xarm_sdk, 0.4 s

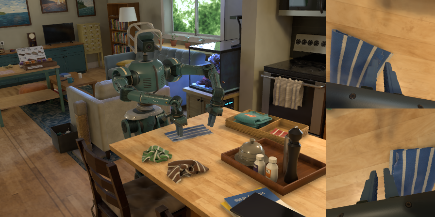R 574 -140 60, -5 13 -99, -100 2 5, 14. L 579 102 55, -6 -24 -97, 100 -3 -5, 14. Base. Camera 1956 -1214 843, -77 54 -33, 58 81 -5
right.set_servo_cartesian([574.5, -139.5, 60.2, 177.1, 7.5, -91.8])
right.set_gripper_position(105)
left.set_servo_cartesian([579.1, 102.3, 54.6, -177.0, 14.2, 88.9])
left.set_gripper_position(106)
base.move(0.0, 0.0, 0.0)

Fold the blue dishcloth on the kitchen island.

right.set_servo_cartesian([567.0, -142.9, 61.0, 177.7, 7.3, -81.2])
right.set_gripper_position(244)
left.set_servo_cartesian([553.9, 70.2, 56.5, -177.6, 13.8, 98.7])
left.set_gripper_position(245)
base.move(0.0, -0.1, 0.0)
